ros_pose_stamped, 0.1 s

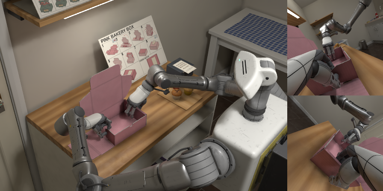R 640 -73 895, 24 3 -97, 4 100 4, 26, tips 15 29 134, 25 71 135, 7 71 135, -10 43 65. L 633 117 900, -18 -39 -90, -5 92 -39, 0, tips 18 -43 122, 19 -60 123, 7 -48 68, -11 -47 60. Base. Camera -237 875 2040, 51 -59 -62, -74 -67 3
right_pose: {position: {x: 0.6401, y: -0.0733, z: 0.8951}, orientation: {x: 0.022, y: 0.992, z: 0.017, w: 0.122}}
right_gripper: {position: 0.0258}
right_thumb: {thumb_x: 0.0150, thumb_y: 0.0288, thumb_z: 0.1337}
right_index: {index_x: 0.0254, index_y: 0.0707, index_z: 0.1352}
right_middle: {middle_x: 0.0072, middle_y: 0.0708, middle_z: 0.1346}
right_ring: {ring_x: -0.0104, ring_y: 0.0431, ring_z: 0.0647}
left_pose: {position: {x: 0.6331, y: 0.1171, z: 0.9000}, orientation: {x: 0.005, y: -0.976, z: 0.199, w: 0.091}}
left_gripper: {position: 0.0000}
left_thumb: {thumb_x: 0.0184, thumb_y: -0.0430, thumb_z: 0.1218}
left_index: {index_x: 0.0191, index_y: -0.0601, index_z: 0.1231}
left_middle: {middle_x: 0.0072, middle_y: -0.0483, middle_z: 0.0677}
left_ring: {ring_x: -0.0111, ring_y: -0.0466, ring_z: 0.0596}
base: {forward: 0.0000, left: 0.0000, turn_left: 0.000}

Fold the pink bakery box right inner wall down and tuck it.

right_pose: {position: {x: 0.6404, y: -0.0749, z: 0.8784}, orientation: {x: 0.023, y: 0.994, z: 0.015, w: 0.105}}
right_gripper: {position: 0.0251}
right_thumb: {thumb_x: 0.0151, thumb_y: 0.0300, thumb_z: 0.1346}
right_index: {index_x: 0.0254, index_y: 0.0706, index_z: 0.1350}
right_middle: {middle_x: 0.0072, middle_y: 0.0712, middle_z: 0.1350}
right_ring: {ring_x: -0.0109, ring_y: 0.0455, ring_z: 0.0811}
left_pose: {position: {x: 0.6334, y: 0.1162, z: 0.8975}, orientation: {x: 0.005, y: -0.975, z: 0.200, w: 0.094}}
left_gripper: {position: 0.0005}
left_thumb: {thumb_x: 0.0205, thumb_y: -0.0515, thumb_z: 0.1189}
left_index: {index_x: 0.0213, index_y: -0.0491, index_z: 0.1172}
left_middle: {middle_x: 0.0072, middle_y: -0.0484, middle_z: 0.0677}
left_ring: {ring_x: -0.0110, ring_y: -0.0457, ring_z: 0.0602}
base: {forward: 0.0000, left: 0.0001, turn_left: 0.001}
